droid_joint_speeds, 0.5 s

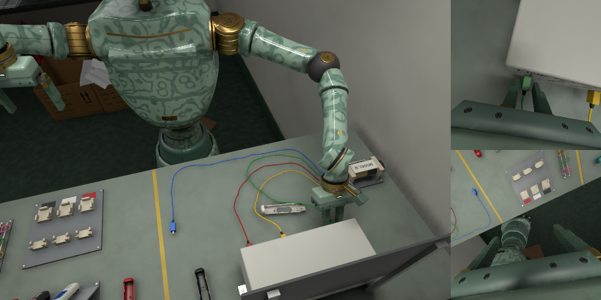R joints 136 51 -92 108 -111 136 -170, 408 -242 1183, 0 0 -100, 0 -100 0, 110. L joints 86 65 -94 75 93 -58 44, 598 509 856, 43 8 -90, 22 -98 2, 27. Torso joints 285. Base. Camera 926 220 1614, -63 -1 -78, 3 100 -4

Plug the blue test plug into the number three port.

[0.00, 0.00, 0.00, 0.00, 0.00, 0.00, 0.00, 0.00, 0.14, 0.14, 0.02, 0.59, -0.15, -0.35, 0.59, 0.76, 0.000, 0.000, 0.000, 0.000]
